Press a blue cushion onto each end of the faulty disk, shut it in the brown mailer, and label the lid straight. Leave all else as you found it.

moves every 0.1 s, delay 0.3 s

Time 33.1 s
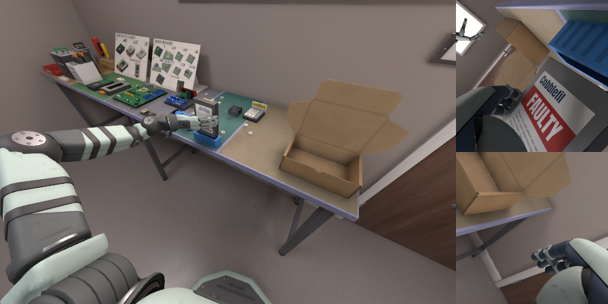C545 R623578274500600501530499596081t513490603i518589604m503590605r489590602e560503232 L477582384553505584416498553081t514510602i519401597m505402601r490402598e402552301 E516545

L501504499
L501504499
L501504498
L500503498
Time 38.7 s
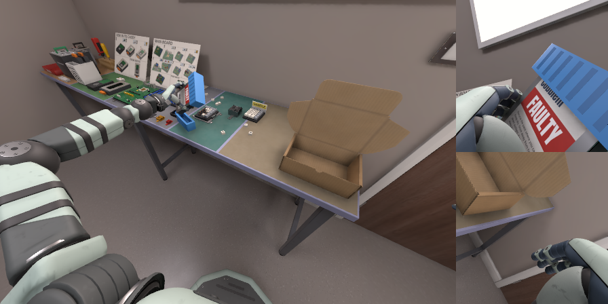C545 R623578274500600501530499596081t513490603i518589604m503590605r489590602e560503231 L455574408572551547514556418081t509511602i518402598m503403601r489402598e398557300 E516545

L491504508490491473500
L491510507490491473500
L493516506491491475500t502455499
L496519504494494484500
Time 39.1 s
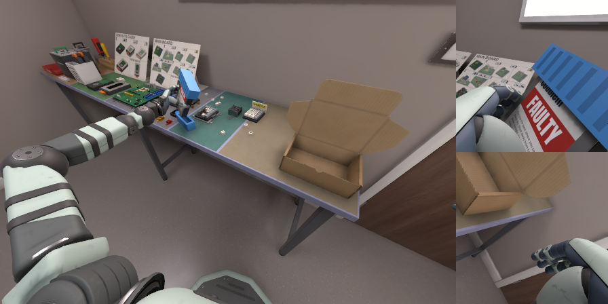C545 R623578274500600501530499596081t513490603i518589604m503590605r489590602e560503231 L451575412582528551542531415081t509511602i518402598m503403601r489402598e399562301 E516545

L499515501498498493500
L500508498
L500501498500500500500t503455499i500523506r500518505
hold
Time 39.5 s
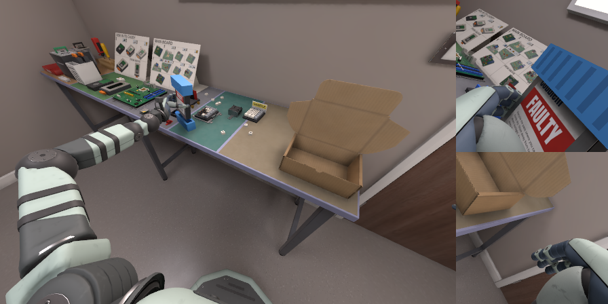C545 R623578274500600501530499596081t513490603i518589604m503590605r489590602e560503231 L448581416581507558558504419081t510511602i518402598m503403601r489402598e400566303 E516545

L501497498
L501497498501499499500
L498492495503498496500
L495487493504497493500
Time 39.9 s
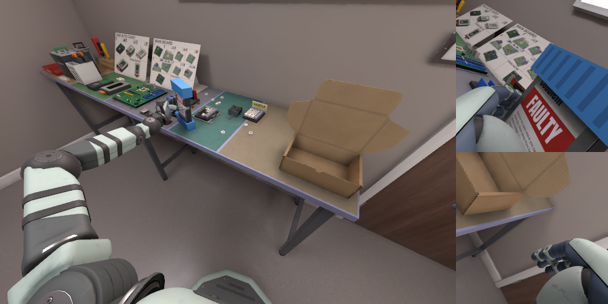C545 R623578274500600501530499596081t513490603i518589604m503590605r489590602e560503231 L448584416581506558558502419081t512511602i517402598m503403601r489403598e400567304 E516545

L496489494503498494500
L499494496502499497500
hold
hold
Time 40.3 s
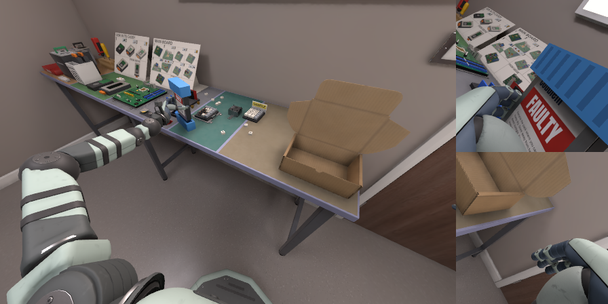C545 R623578274500600501530499596081t513490603i518589604m503590605r489590602e560503231 L446581415580499561561501420081t512511602i517402598m503403601r488403598e399568303 E516545

hold
hold
L502496498
L503495498
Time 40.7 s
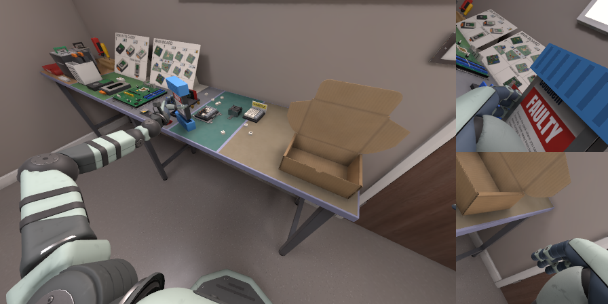C545 R623578274500600501530499596081t513490603i518589604m503590605r489590602e560503231 L446581415579497561561501421081t512511602i517402597m503403601r488403598e399568303 E516545

hold
hold
hold
L500501498500500501500
L499505498500500502500
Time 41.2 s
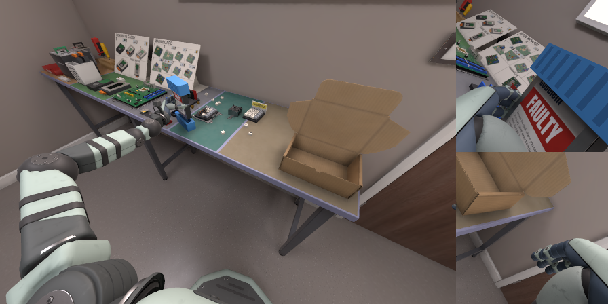C545 R623578274500600501530499596081t513490603i518589604m503590605r489590602e560503231 L446580415579497561561501421081t512511602i517402597m503403601r488403598e399568303 E516545

L499506498t500455499m502523502r501518505
L500505498501500501500
L501505498
L501507498
hold
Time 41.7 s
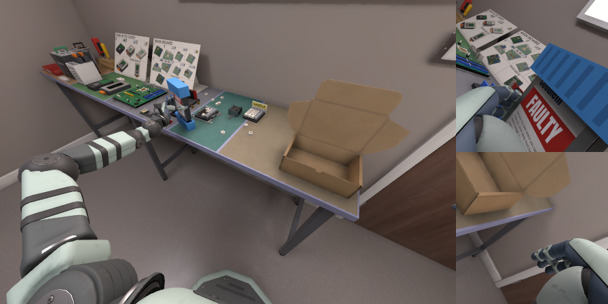C545 R623578274500600501530499596081t513490603i518589604m503590605r489590602e560503231 L446583415579499561561502421081t512511602i517402598m503403601r488403598e399569303 E516545

hold
hold
L501497498
hold
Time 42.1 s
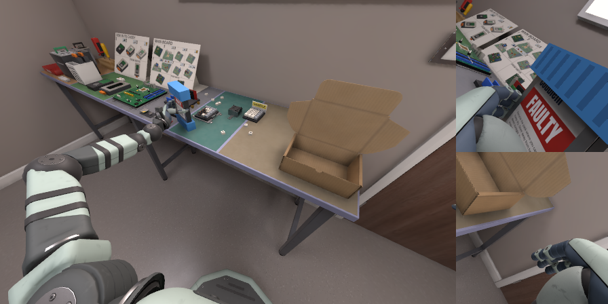C545 R623578274500600501530499596081t513490603i518589604m503590605r489590602e560503231 L446586414579499561561502421081t512511602i517402598m503403601r489403598e399570303 E516545

L501500499t499455499i501523506r501519505
L501502499
L501504498
L501503498
L501503498
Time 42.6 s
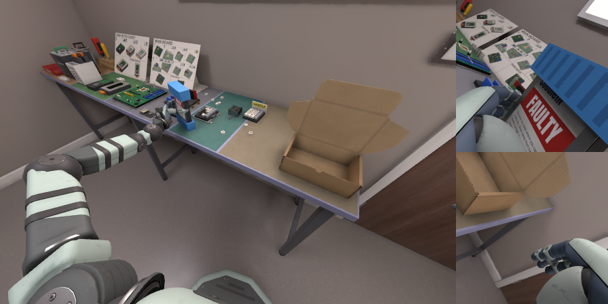C545 R623578274500600501530499596081t513490603i518589604m503590605r489590602e560503231 L446586415579499561561503421081t512511602i517402598m503403601r489403598e399570304 E516545

L501502498
L500503498
L500503498
L501503498
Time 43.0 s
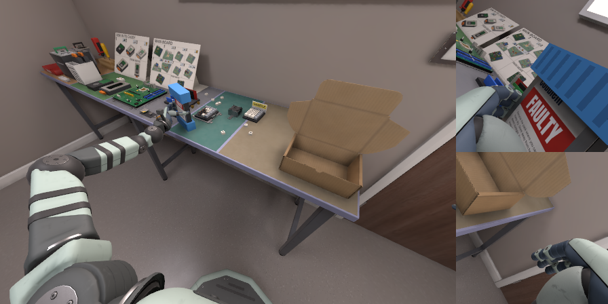C545 R623578274500600501530499596081t513490603i518589604m503590605r489590602e560503231 L446589415579499561561503421081t512511602i517402598m503403601r489403598e400571304 E516545

L501503499
L501504499e502506502
L501505499
L501506499
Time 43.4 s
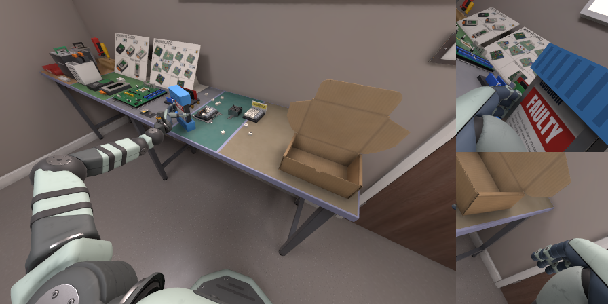C545 R623578274500600501530499596081t513490603i518589604m503590605r489590602e560503232 L446591414579498561561503421081t512511602i517402598m503403601r489403598e400572304 E516545

L501507499
L501508499
L501509499
L501511499
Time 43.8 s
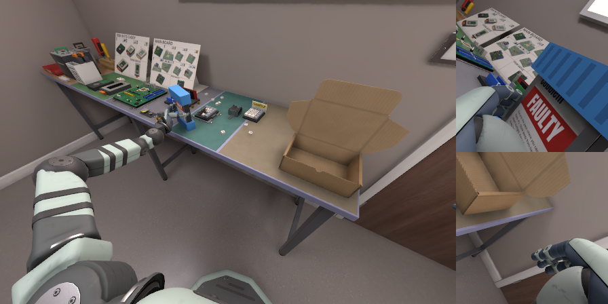C545 R623578274500600501530499596081t513490603i518589604m503590605r489590602e560503232 L446591415579498561561503421081t514511602i519402598m504403601r490403598e400573305 E516545

L501512499t494454499
L501513499
L501514499
L500499500500500500500
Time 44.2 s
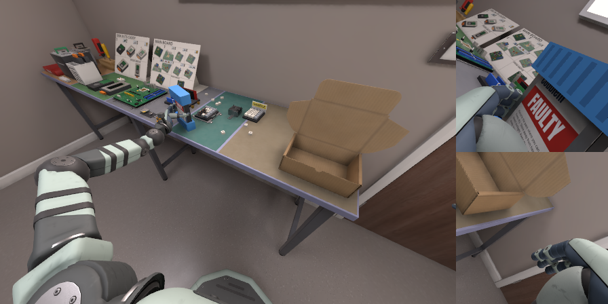C545 R623578274500600501530499596081t513490603i518589604m503590605r489590602e560503232 L446591415579497561561504421081t516511602i519402598m504403601r491403598e401574306 E516545

L501498499499500500500
hold
hold
Lt494454498i501522506
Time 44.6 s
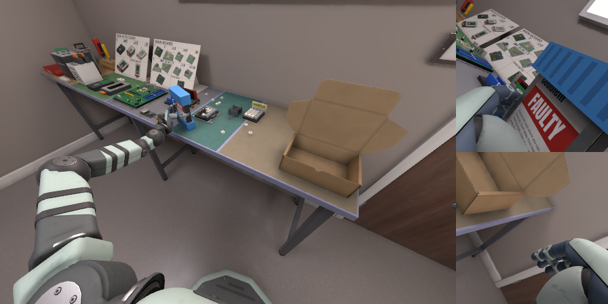C545 R623578274500600501530499596081t513490603i518589604m503590605r489590602e560503232 L446591415579498561561504421081t515512602i518402598m504403601r489404598e401573306 E516545

hold
L501500499499500500500
L501496499
L501489498499501500500
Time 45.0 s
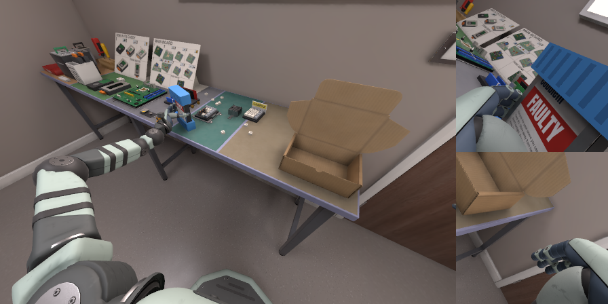C545 R623578274500600501530499596081t513490603i518589604m503590605r489590602e560503232 L446591415579498561561504421081t514511602i518402598m504403601r489403598e400573305 E516545

L501474498
L502458496501500501500
L511453483500503506500
L520462467498506513500
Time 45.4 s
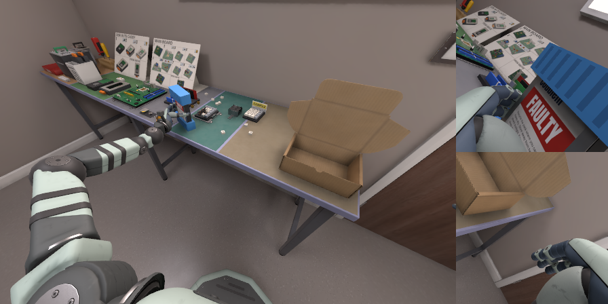C545 R623578274500600500530499596081t513490603i518589604m503590605r489590602e560502231 L446590414580500560560502420081t510511602i518402598m503403601r489403598e400572304 E516545

L528474455497508517500
L532484450497509520500
L534489448497510521500t500455499i500522506m502524503
L535490447497510521500
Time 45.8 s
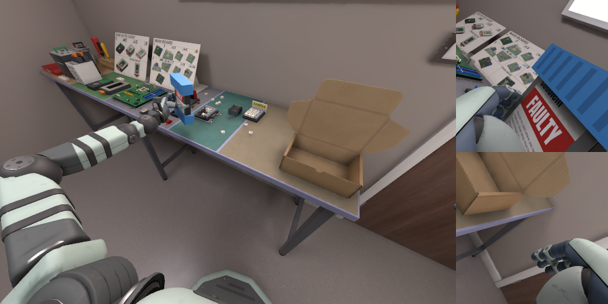C545 R623578274500600501530499596081t513490603i518589604m503590605r489590602e560502231 L452575406582510556555507417081t509511602i518402598m503403601r489402598e394565298 E516545

L535489447496510521500t501455499
L535489448496510521500
L536489447496510521500t502455499e508477502
L535490448496510521500e513472505
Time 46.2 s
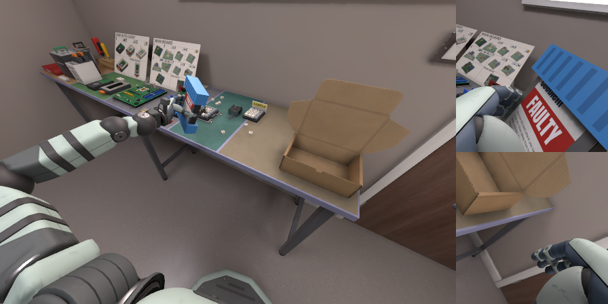C545 R623578274500600501530499596081t513490603i518589604m503590605r489590602e560503231 L467572382581540542538518409081t509511602i518402598m503403601r489402598e388561289 E516545

L529491457497508518500
L521493468497506514500
L511496482498503508500t502455499m501524502
hold
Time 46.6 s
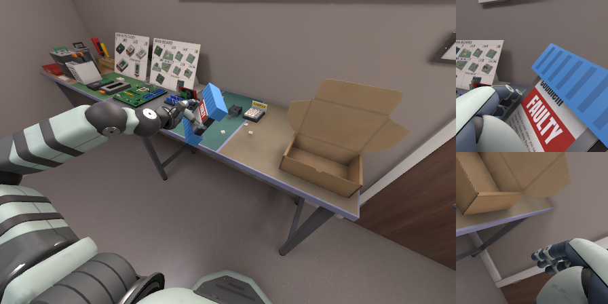C545 R623578274500600501530499596081t513490603i518589604m503590605r489590602e560503232 L480569361571564529520522404081t511511602i518402598m503403601r489403598e392550290 E516545

hold
hold
hold
hold
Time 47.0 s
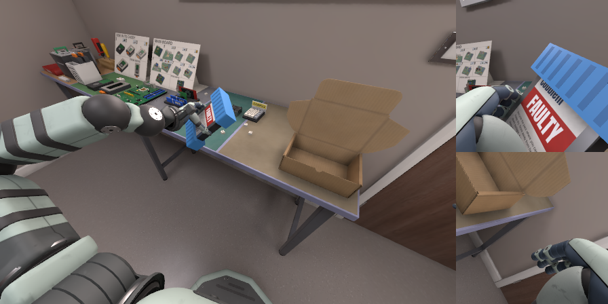C545 R623578274500600501530499596081t513490603i518589604m503590605r489590602e560503232 L483569357567569526516521404081t513511602i518402598m503403601r489403598e394546290 E516545

hold
L500498499
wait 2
L500497498
hold
Lt498455499 B500499496
B500497484
B499494466
B498492449
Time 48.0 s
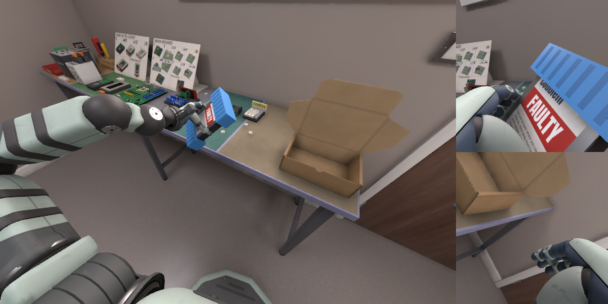C545 R623578274500600501530499596081t513490603i518589604m503590605r489590602e560503232 L483569357568569526516521404081t513511602i518402598m503403601r489403598e394546290 E516545

B498490439
B498489436
B498489441
B499492453
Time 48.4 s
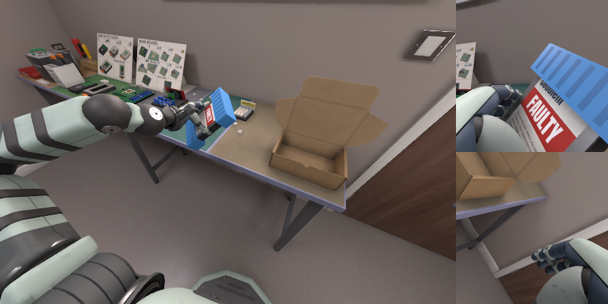C545 R623578274500600500530499596081t513490603i518589604m503590605r489590602e561503230 L483569357568569526516521404081t512511602i517402598m503403601r489403598e397546292 E516545

B499495471
hold
hold
hold
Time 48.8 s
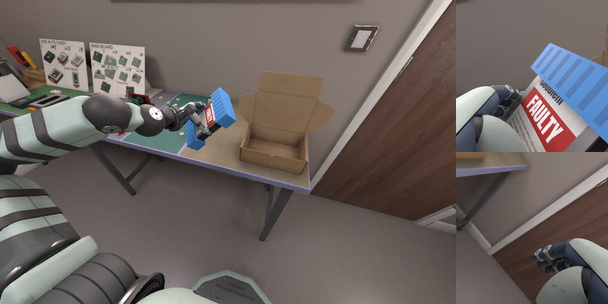C545 R623578274500600501530499596081t513490603i518589604m503590605r489590602e559503232 L483569357567569526516521404081t512511602i517402598m503403601r489403598e394546290 E516545

hold
hold
hold
hold
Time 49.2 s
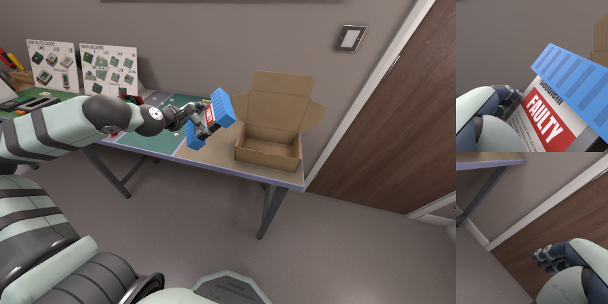C545 R623578274500600501529499596081t513490603i518589604m503590605r489590602e560503232 L483569357568569526516521404081t512511602i517402598m503403601r489403598e395546290 E516545

hold
L511499498499502505500
L524501497498505510500
L540502496497508516500
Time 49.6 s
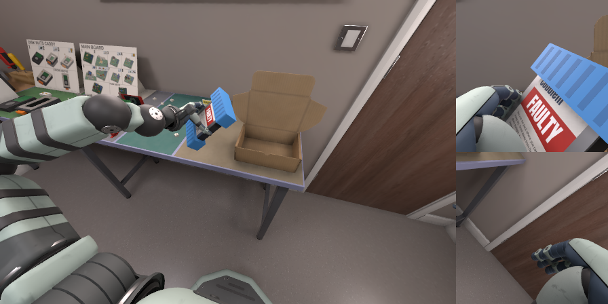C545 R623578274500600501530499596081t513490603i518589604m503590605r489590602e560503232 L483569357568569526516521404081t512511602i517402598m503403601r489403598e394546290 E516545

L549503495497510520500t497455499m502524503r502519505
L555504494497511522500
L555505494496511522500
L555504495496511522500
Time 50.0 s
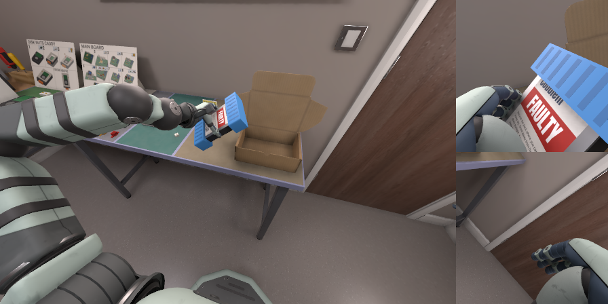C545 R623578274500600501530499596081t513490603i518589604m503590605r489590602e560503232 L497571356554582517502519402081t512511602i518402598m503403602r489403598e410533296 E516545

L555504495496510523500e580484507
L555506495496510522500e582492503
L552507497497510520500
L541510507498508515500
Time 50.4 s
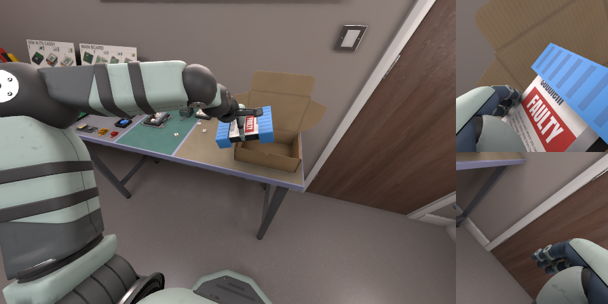C545 R623578274500600501530499596081t513490603i518589604m503590605r489590602e560502232 L519575353526596505481510402081t512511602i518402598m503403602r490403598e441522300 E516545

L528513516499505509500
L514512519500502504500
L505508516
L500502508
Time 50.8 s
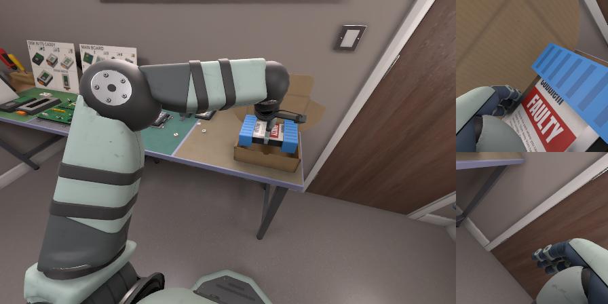C545 R622578274500600501530499596081t513490603i518589604m503590605r489590602e559503232 L535580354504600499469501405081t512511602i518402598m504403602r490403598e463523299 E516545

hold
hold
hold
hold
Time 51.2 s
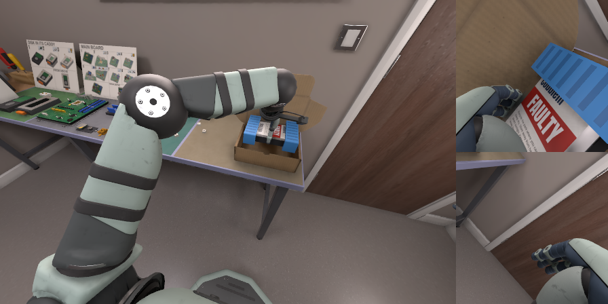C545 R622578274500600501530499596081t513490603i518589604m503590605r489590602e559502231 L538584360502600499468500405081t512511602i518402598m504403602r490403598e472527300 E516545

hold
L497498500
L496498500
hold
hold
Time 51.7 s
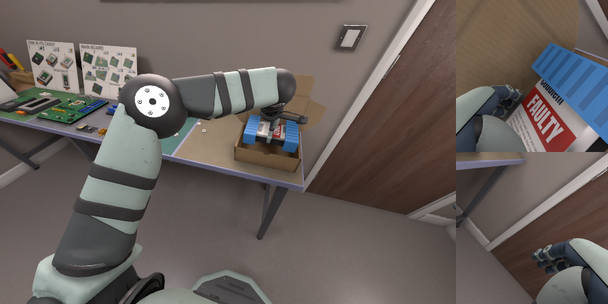C545 R622578274500600501530499596081t513490603i518589604m503590605r489590602e559502231 L538584360502600500468500405081t512511602i518402598m504403602r490403598e472527301 E516545

Lt499455499r500520505
hold
L499498499
L500502502500499500500
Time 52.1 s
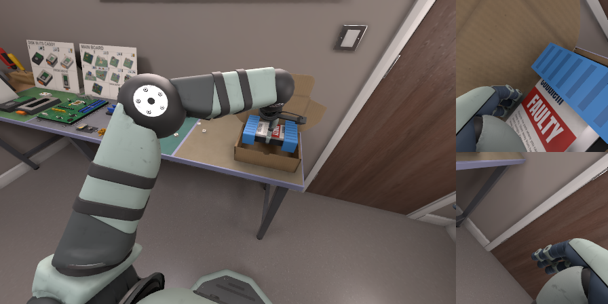C545 R622578274500600501530499596081t513490603i518589604m503590605r489590602e559502231 L537584360502600500468500405081t512511602i518402598m504403602r490403598e471527301 E516545

L502509505
L502520505
L501529502
L499533500
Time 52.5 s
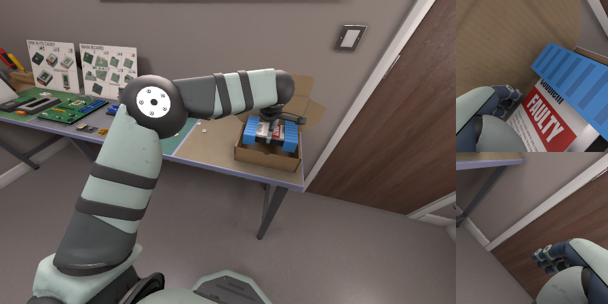C545 R622578274500600501530499596081t513490603i518589604m503590605r489590602e559502232 L538585361502600499469500405081t513511602i518402598m504403602r489403599e472528301 E516545

L498532499
L498524498
L499515498
L499508499t496454499r501519505
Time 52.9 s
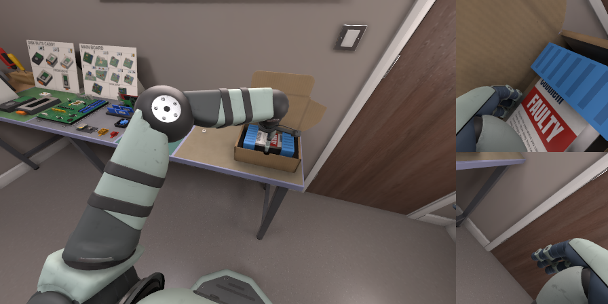C545 R622578274500600501530499596081t513490603i518589604m503590605r489590602e559502231 L539598362502600499469500405081t514511602i518402598m504403602r489403599e473533305 E516545

L499504499
L498500499
hold
hold
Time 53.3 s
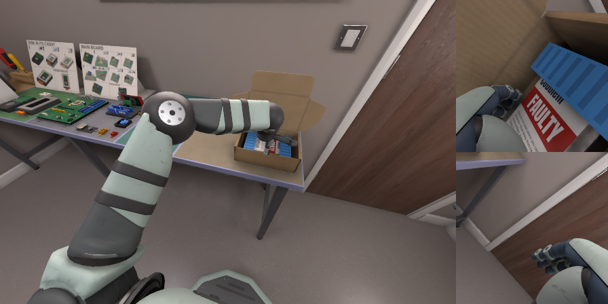C545 R622578274500600501530499596081t513490603i518589604m503590605r489590602e559502231 L539606362502600500469500405081t513511602i518402598m504403602r490403599e473536307 E516545

L499498499t498456499i500521505m501523502r500516505
L499500499t497479503i500510504m501511502r500509503
Lt500501500i500500501m500500501r500501500
Li500499500m500499500r500500499
Lt500500499m500500499r500500499
Lt500499500i500500499m500500499r500499500
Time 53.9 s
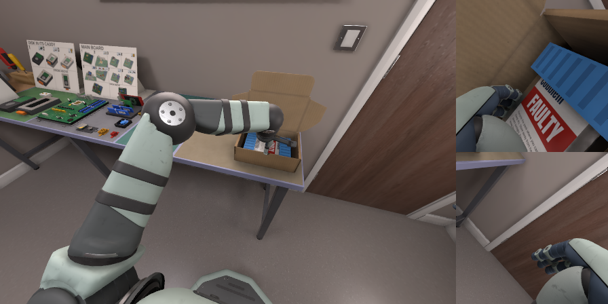C545 R622578274500600501530499596081t513490603i518589604m503590605r489590602e559503232 L539606362502600500469501405081t513512602i518401597m504403602r490403598e473537307 E516545

Lt500499500i500499499m500499499r500498499
Lt499504498i500495496m500495496r500495497
Lt501509495i500492494m500495495
Lt498509494m500497497
Lt498505497i499497499r500500499
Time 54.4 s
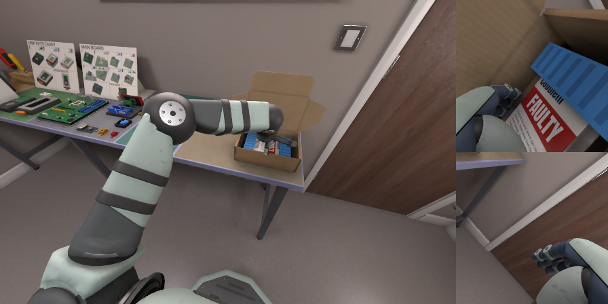C545 R623578274500600501530499596081t513490603i518589604m503590605r489590602e559503232 L539606362502600500469500405081t514515600i518399596m504400600r489400597e473537308 E516545

Lt499501499i499501501m500501501
Li500502502
R495497505501501504500 L499493499i500503502
R488493514502504510500e503503511 L498483499i500502502
R480488527503507518500e504506521 L498468499i500503502
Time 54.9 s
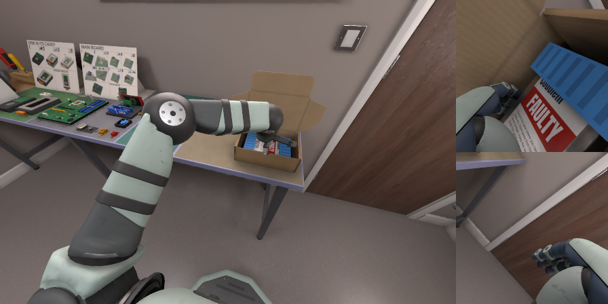C545 R623578274500600501530499596081t513490603i518589604m503590605r489590602e559503232 L539606362502600500469500405081t512524596i518392592m504397597r489397594e473537308 E516545

R472484539504509525500e508508527 L496454498i500503502
R467483545506510530500e513509523 L495443494501500500500i500503502
R466483545506511532500e516506512 L493436490502502500500
R466483545506512532500 L489434487504505499500
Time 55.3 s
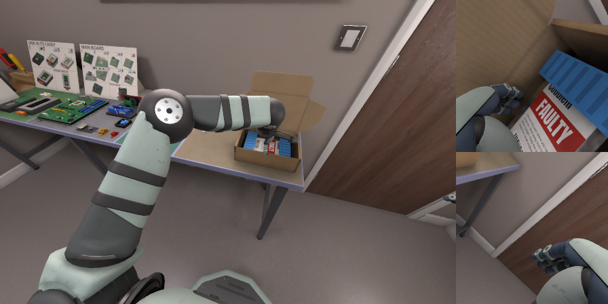C545 R618576280487599504534501594081t513490603i518589604m503590605r489590602e560503236 L538599362502600500469500405081t513524596i518395594m504397597r489397594e473534306 E516545

R465482545506512532500 L483434486506508498500
R464483546506512532500 L477436486508511497500e465476483
R464484547507512531500 L476436487510512496500e461480484
R465485547506512531500 L478445489509511497500
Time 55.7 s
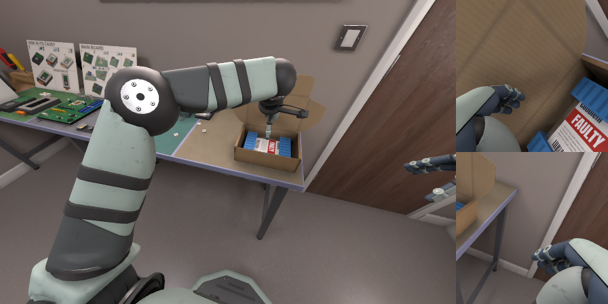C545 R601568302443580518546513588081t513490603i518589604m503590605r489590602e567506240 L535571358503600504465505407081t513524596i518398596m504397597r489397594e465520296 E516545

R465485546506512532500 L483457491507509498500
R469486540506511528500 L490474494504506498500
R475490531504508521500 L496489497
R484493519503505513500
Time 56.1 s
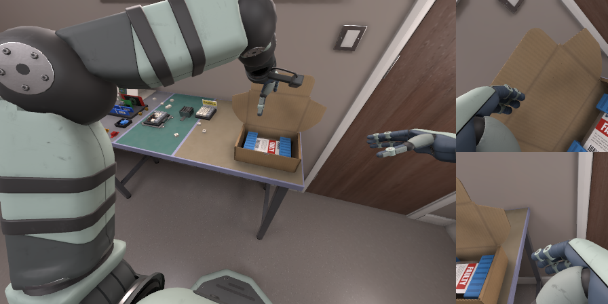C545 R588561320420551533551526582081t513490603i518589604m503590605r489590602e572508242 L527549354509599515453517414081t513524596i518398596m504397597r489397594e454514290 E516545

R493497507502503506500
hold
hold
hold
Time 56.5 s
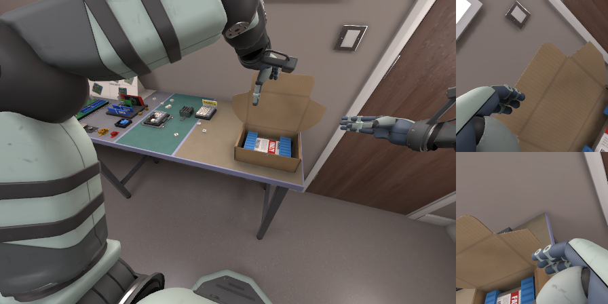C545 R578555334413520545549537579081t513490603i518589604m503590605r489590602e573509244 L525542353511598518448521417081t513524596i518398596m504397597r489397594e450512288 E516545

hold
hold
R499499499 L499500500
hold
hold
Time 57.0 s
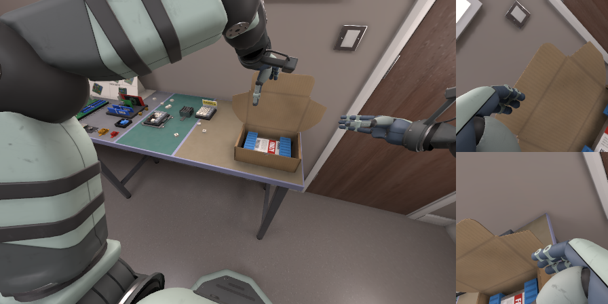C545 R578555334413520546550537578081t513490603i518589604m503590605r489590602e573509244 L525542353511598518448521417081t513524596i518398596m504397597r489397594e450512288 E516545

hold
Rt506503501i500503499m500501500
Rt531522501i501508497m500508499r500503499
Rt548548489i503520488m500521494r499510496
Rt541569472i504526481m500528489r497523487
Rt508573461i504523481m500524486r496526483
Rt488551470i502513487m500517487r497516489
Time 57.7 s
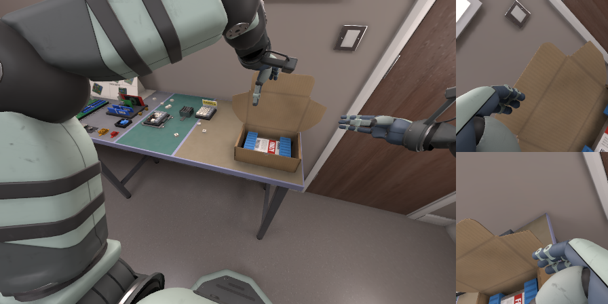C545 R578555334413520546550537578081t524495605i518592603m503592605r489591602e573509244 L525543353511598518448521417081t513524596i518398596m504397597r489397594e450512288 E516545

Rt483527484m500510491r499508493
Rt489511493i500504496r499504495
Rt493505498
Rr500502498 Lt506497502i500498499m500499500
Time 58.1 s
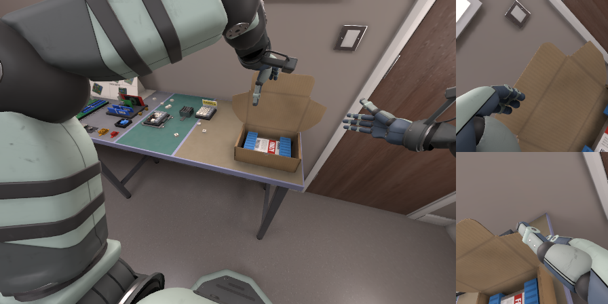C545 R578555334413520546550537578031t559576569i522617586m503623591r486617586e573509244 L525543353511598518448521417081t513524596i518398596m504397597r489397594e450512288 E516545

Ri501503496 Lt530478506i502493496m500494499r500498500
Ri501502498 Lt550452498i503491494m500486496r499493497
Lt547429481i504487489m500481492r497486492
Ri500502498 Lt518420466i503490492m500483491r496486490
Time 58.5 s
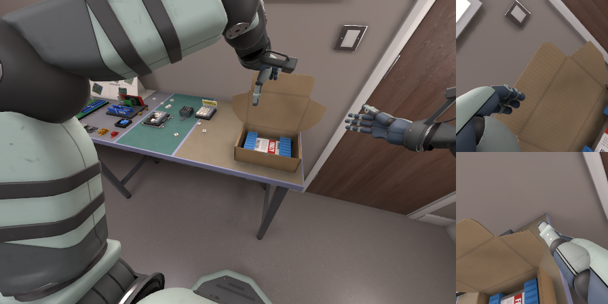C545 R578555334413520546550537578024t547587563i522620583m503628586r485622582e573509244 L525542353511598518448521417081t517522597i518397595m504397597r489397594e450512288 E516545

Lt489435467i502492492r497491493
Lt476461481i501496496
Lt481484494m500498498r500498498
Lm500498498r500498498
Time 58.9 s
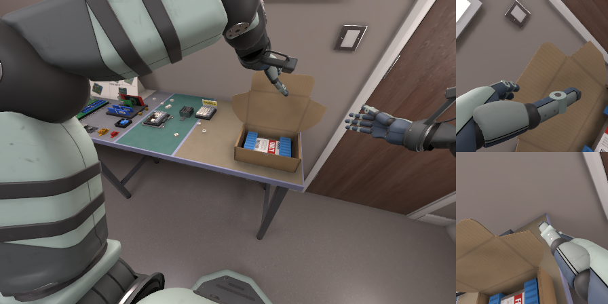C545 R578555334413520546550537578025t547587563i523621581m503628586r485622582e573509244 L525542353511598518448521417060t573452581i522383585m503377590r487384587e450512288 E516545

L501500506501500500500t495498500
L505501518503500499500
R499499499 L508502526504500498500t498499500
L508503529504500498500
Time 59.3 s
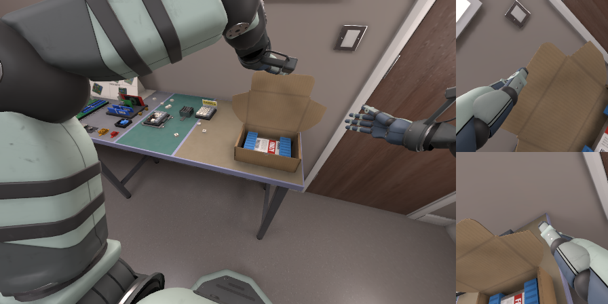C545 R578555334413520546550537578025t547587563i523621581m503628586r485622582e573509244 L525542353511598518448521417026t550414563i522379581m503372586r485379582e450512288 E516545

L507502528504500498500
L507502528504500497500
L504507516504500497500
L499515500504500498500
